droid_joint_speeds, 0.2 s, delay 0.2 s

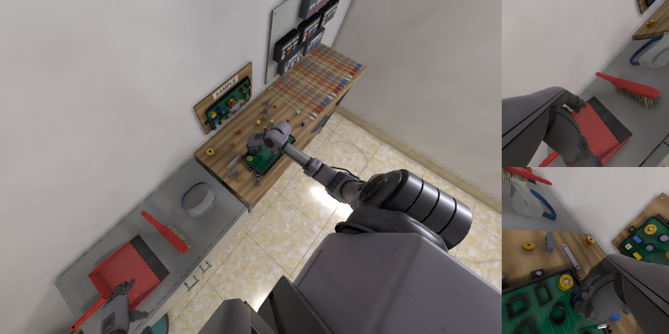R joints -3 25 98 43 -61 -31, 449 -357 864, -1 0 -100, 87 50 -1, 12, tips 15 32 124, 22 61 126, 5 58 125, -11 40 58, -27 38 54. L joints -35 46 131 16 -51 25, 345 373 974, 6 7 -100, -98 17 -5, 96, tips 15 12 123, 26 -105 124, 5 -106 125, -16 -106 122, -40 -102 103. Torso joints 578. Base. Camera 197 -42 1665, 24 -27 -93, -75 -66 0

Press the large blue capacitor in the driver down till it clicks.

[-0.01, 0.04, 0.09, 0.01, -0.05, 0.07, 0.83, 0.000, -0.020, 0.002, 0.000, 0.015, 0.001, 0.000, 0.014, 0.000, 0.000, 0.000, 0.000, 0.000, 0.000, 0.000, 0.01, -0.01, 0.00, 0.00, 0.00, -0.01, 0.00, 0.000, 0.000, 0.000, 0.000, 0.000, 0.000, 0.000, 0.000, 0.000, 0.000, 0.000, 0.000, 0.000, 0.000, 0.000, 0.001, 0.000, 0.000, 0.00]
